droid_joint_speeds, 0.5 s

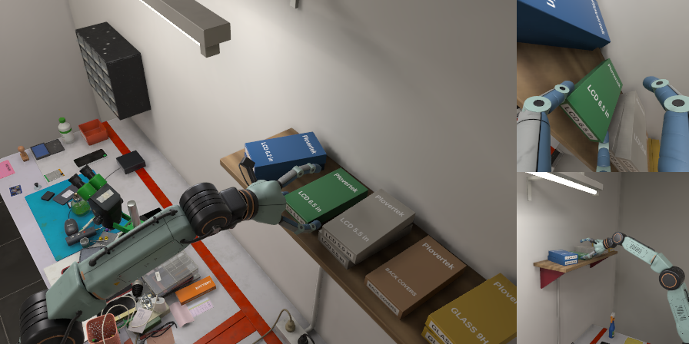R joints 28 12 52 15 47 46, 615 -257 1568, 87 -27 -41, -5 -88 47, 111, tips 0 -56 151, 62 36 147, -53 33 148. Torso joints 310. Camera 4 -614 2267, 59 46 -67, 61 -79 0

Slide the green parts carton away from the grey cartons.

[0.00, -0.13, 0.18, 0.02, -0.06, -0.03, 0.33, 0.000, 0.003, -0.001, 0.000, 0.000, 0.000, 0.002, -0.001, -0.001, 0.000]
